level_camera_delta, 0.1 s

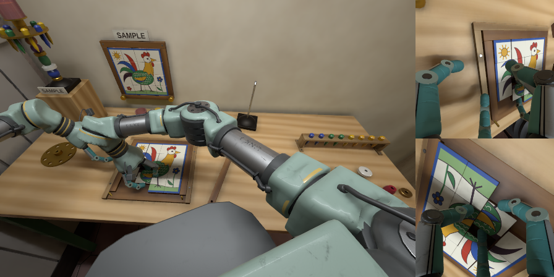R -215 540 316, 32 95 -1, -95 32 4, 51, tips 0 -29 144, 33 13 145, -33 13 146. L -365 499 418, 50 84 23, 76 -55 34, 77, tips 0 46 147, 40 -24 147, -41 -24 147. Base. Head -21 47. Camera 567, 0 73 68, 100 0 0

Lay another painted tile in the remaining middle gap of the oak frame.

R500493500503500500522t500483502i508508501m492508501 L500500500500500500499t500499500i499501500m501500500
